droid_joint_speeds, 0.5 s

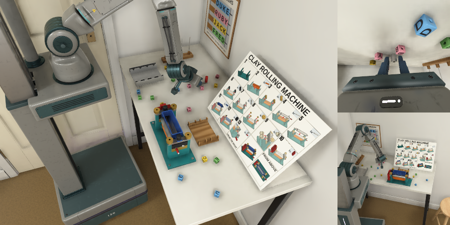R joints 7 58 -24 116 122 55 25, 586 -136 22, 65 27 -71, -38 92 0, 26. Torso joints 597. Camera 24 -932 796, 32 62 -72, 89 -46 0

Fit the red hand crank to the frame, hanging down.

[-0.03, -0.07, -0.05, 0.03, -0.06, 0.01, 0.07, 1.00, -0.001]
